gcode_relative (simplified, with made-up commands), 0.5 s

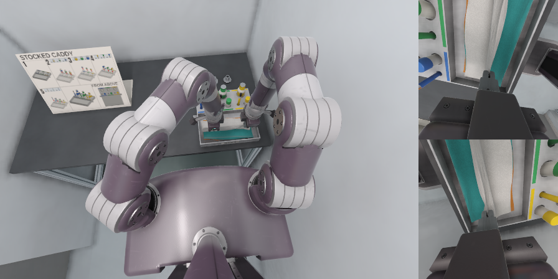R 412 -233 69, 10 0 -99, 99 1 10, 2. L 410 -63 72, 11 0 -99, -99 0 -11, 2. Base. Head -6 66. Camera 3 -8 854, 40 -4 -91, -10 -100 0

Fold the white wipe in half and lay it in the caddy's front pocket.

T1 G91 G1 X-20.9 Y-0.7 Z-24.1 A0.2 B-2.6 C0.1 S5.6
T2 G91 G1 X-18.8 Y0.0 Z-25.2 A0.4 B-2.8 C0.0 S0.6
